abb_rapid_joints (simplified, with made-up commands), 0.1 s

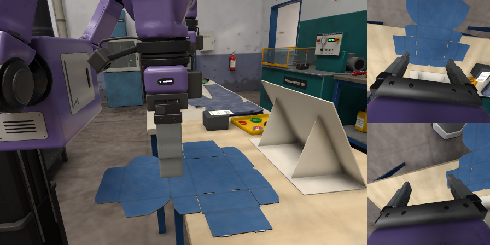R joints 170 -19 -30 126 44 -67 -25, 369 -359 268, 0 0 -100, 0 100 0, 94. L joints 151 4 52 93 -1 -86 81, 423 -21 323, 0 0 -100, 0 100 0, 94. Torso joints 830. Base. Camera 372 -675 413, 6 95 -31, 100 -7 -4
T_ROB_R: MoveAbsJ [169.6,-19.0,-30.2,125.8,44.3,-67.2,-24.8], v10, fine, tool0;
T_ROB_R: g_MoveTo 94.0;
T_ROB_L: MoveAbsJ [150.6,3.8,51.7,93.3,-1.4,-85.5,80.5], v10, fine, tool0;
T_ROB_L: g_MoveTo 94.0;
Set_torso [829.7];
Set_base [0.0,0.0,0.0];

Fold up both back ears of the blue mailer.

T_ROB_R: MoveAbsJ [169.8,-18.5,-29.0,126.4,43.5,-65.9,-28.2], v50, fine, tool0;
T_ROB_L: MoveAbsJ [149.9,5.0,52.2,94.9,-3.4,-84.7,77.2], v80, fine, tool0;
